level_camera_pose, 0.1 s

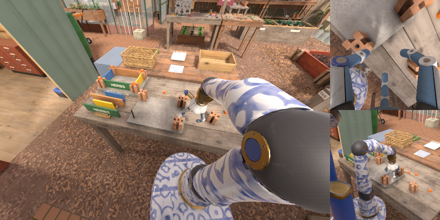R 156 507 389, -7 97 23, 98 3 17, 78, tips 0 -47 146, 41 24 146, -41 23 147. Base. Camera 642, 0 77 64, 100 0 0
R539627347493597523598503517078t500500500i500500500m500500500 B500500500

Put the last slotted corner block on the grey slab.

R544627348497597526600502502078t500501500
